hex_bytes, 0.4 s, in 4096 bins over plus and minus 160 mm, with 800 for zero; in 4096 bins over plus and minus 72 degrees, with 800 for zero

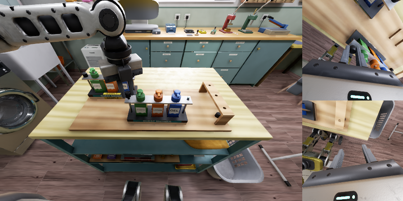R 373 152 200, 0 100 0, 90 0 44, 56. L -85 239 271, 0 100 0, 89 0 45, 19. Base. Head 5 46. Camera 396, 0 72 70, 100 0 0

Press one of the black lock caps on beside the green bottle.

8008008008008008007E780680482C800800800E93800800800800800
